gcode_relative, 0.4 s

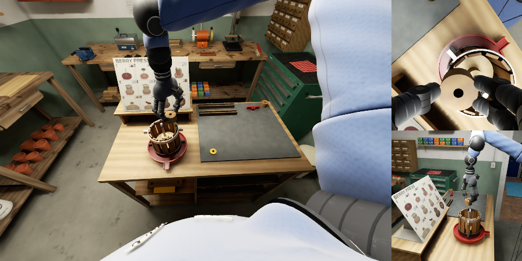R 601 16 1127, 0 0 -100, -64 77 0, 41, tips 0 -32 176, 15 31 178, -15 32 178. Base. Head -10 50. Camera 133 -18 1543, 63 -11 -77, -18 -98 0

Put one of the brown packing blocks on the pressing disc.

G91 G1 X-12.2 Y42.5 Z5.4 A0.0 B0.0 C0.0 S26.5
M100 (base) -0.1 0.0 0.0
